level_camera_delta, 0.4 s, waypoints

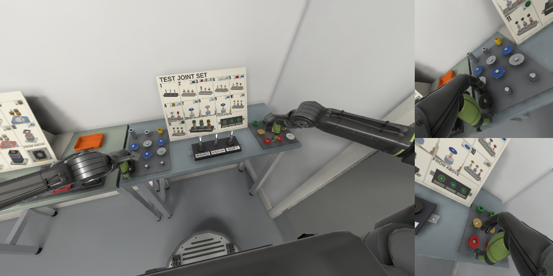R 291 460 436, 1 100 0, 1 0 100, 44, tips 15 17 124, 23 76 125, 6 76 125, -10 40 66, -22 39 60. L -316 504 283, 1 100 0, 32 0 -95, 50, tips 15 -14 124, 24 -80 125, 6 -80 126, -10 -40 66, -21 -39 59. Base. Head -10 48. Camera 1332, 0 74 67, 100 0 0

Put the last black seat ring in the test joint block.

R500501501500500500499t500500499i500500500m500500500r500500500l501500500 L500500500500501501486t500493500i500509500m500510500r500500499l500500500 B500500500
